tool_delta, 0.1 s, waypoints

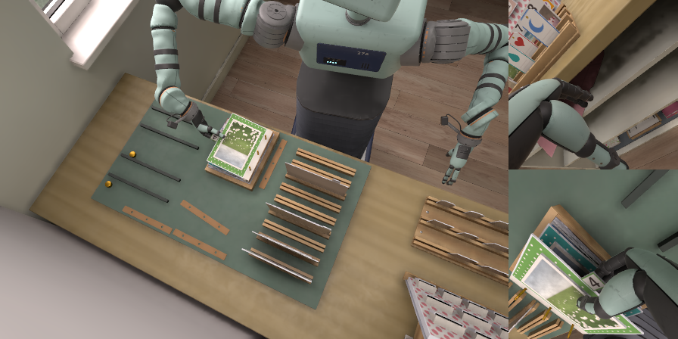R -206 983 516, 88 13 -45, -10 99 9, 9, tips 12 29 104, 18 50 105, 3 50 105. L 520 1111 430, 0 100 1, 26 -1 96, 81, tips 13 10 103, 18 -89 104, 3 -90 105. Base. Camera 1832, -10 92 37, 99 10 0

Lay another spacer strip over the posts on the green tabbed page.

R500501502482499498507t500497500i500503500m500504500 L500500500501500500500 B500500500
